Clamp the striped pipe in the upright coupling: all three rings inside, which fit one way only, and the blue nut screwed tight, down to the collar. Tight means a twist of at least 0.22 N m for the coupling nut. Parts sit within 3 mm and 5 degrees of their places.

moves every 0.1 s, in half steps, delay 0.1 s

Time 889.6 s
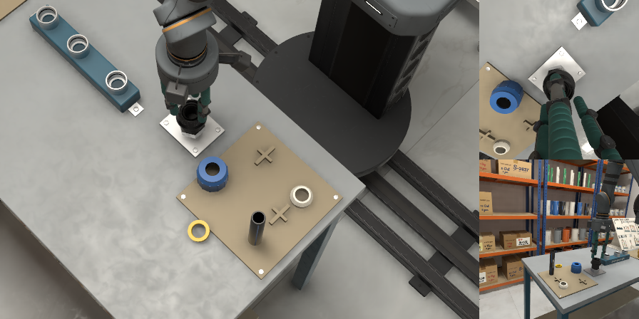C568 R488821411500600500429500571044e510693426

R506492410
R507506404500500500509
R509514404
R506520406
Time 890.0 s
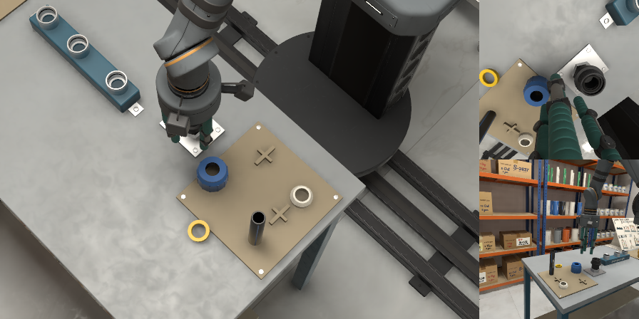C568 R489820392500600501429500570047e513698414

R506524406
R506526408
R507530414
R506530424
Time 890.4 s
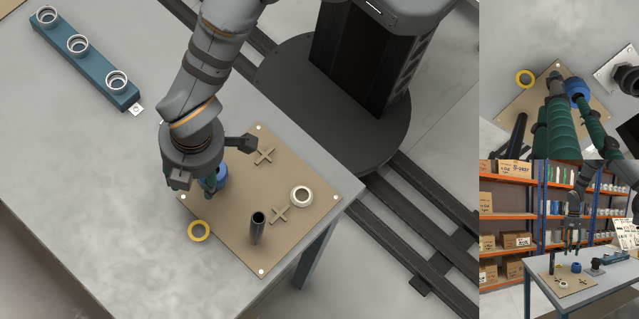C568 R490825372500600501429499571053e514708401

R502528446
R501524468
R500514486
hold
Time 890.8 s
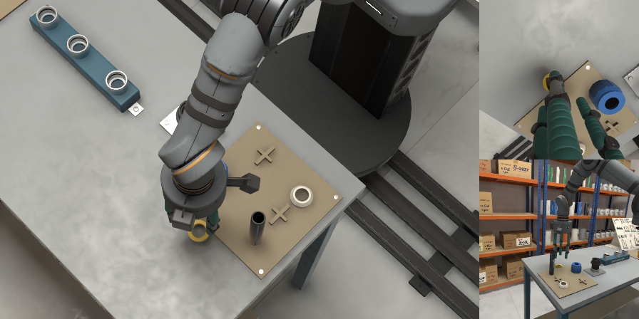C568 R491831362500600501429499571053e514714395

R500498500498500500500
hold
R498500500
hold
